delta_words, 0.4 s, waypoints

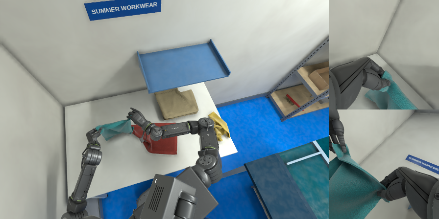R -161 938 443, -64 57 51, -45 -82 36, 0, tips 14 31 105, 23 41 105, 4 42 106, -10 38 102, -23 75 92. L -316 922 351, 37 46 81, 93 -23 -30, 0, tips 13 -34 105, 19 -46 107, 4 -43 108, -10 -38 102, -23 -40 92. Base. Camera 1214, 5 88 47, 100 -6 0

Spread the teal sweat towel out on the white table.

R right 23 down 53 near 42 tipnear 1t501521491i493489495m500494497l500500500 L right 22 down 53 near 42 tipaway 0t501482493i497514494m500508496r500499500l500499500 B500500500
